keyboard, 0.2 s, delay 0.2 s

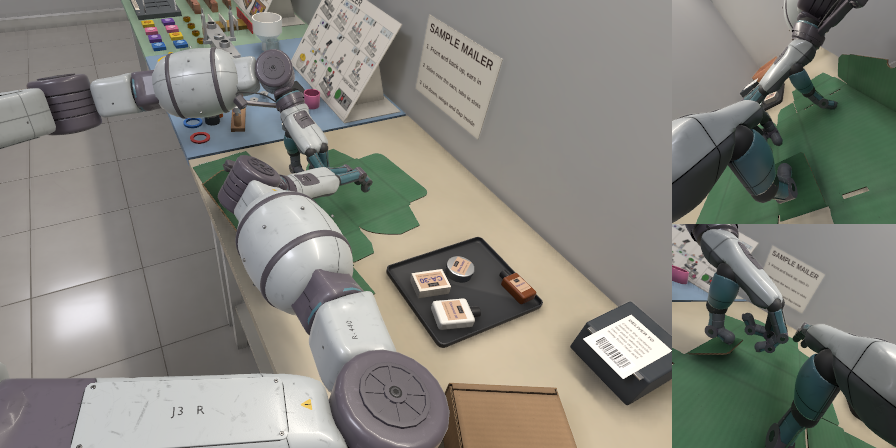R 10 661 751, 21 94 26, 79 -32 52, 119, tips 21 -44 130, 30 160 130, 5 160 132. L -21 654 845, 13 98 -15, -63 19 75, 21, tips 24 -29 133, 25 -87 135, 8 -54 93. Base. Camera 690, 4 68 74, 100 -6 0

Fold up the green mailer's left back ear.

L> a7 f3 w16 i2 j2 x5 thumb 0 -1 0 index 0 1 0
